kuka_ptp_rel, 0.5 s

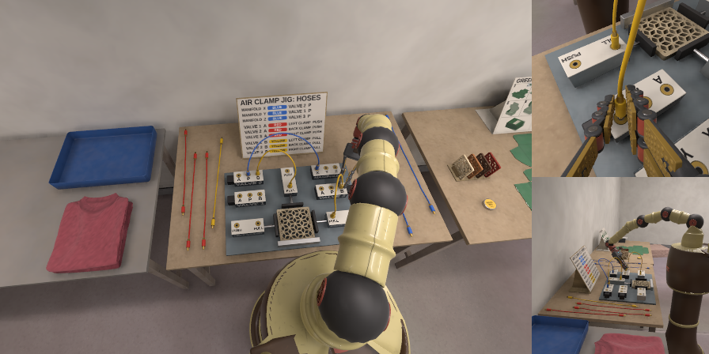R joints 37 79 20 33 3 95 3, 488 -328 91, -56 48 -67, 65 76 0, 15. Torso joints 433. Base. Camera 41 169 1109, 49 -15 -86, -29 -96 0

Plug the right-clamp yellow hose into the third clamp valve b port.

PTP_REL {A1 0.02, A2 2.46, A3 -1.32, A4 -1.77, A5 -0.02, A6 0.62, A7 0.02}
GRIP(0.0)
